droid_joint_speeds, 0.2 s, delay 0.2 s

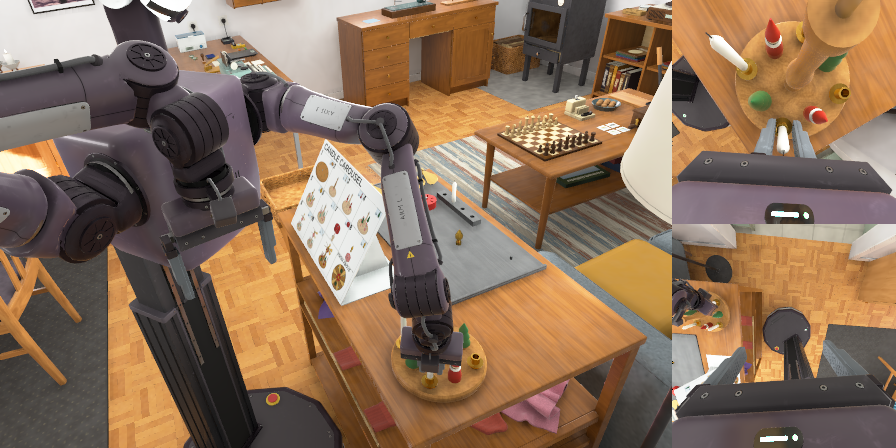R joints 163 47 -116 138 -76 54 -154, 293 -165 1242, 0 0 -100, -50 -87 0, 110. L joints 89 -2 -131 64 -67 14 83, 503 86 853, -7 25 -97, 97 26 0, 23. Torso joints 814. Base. Camera 689 -515 1651, -43 70 -57, 88 47 -9

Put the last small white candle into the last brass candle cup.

[0.00, 0.00, 0.00, 0.00, 0.00, 0.00, 0.00, 0.00, 0.30, 0.02, 0.21, 0.19, -0.26, 0.11, 0.03, 0.79, 0.000, 0.000, 0.000, 0.00]
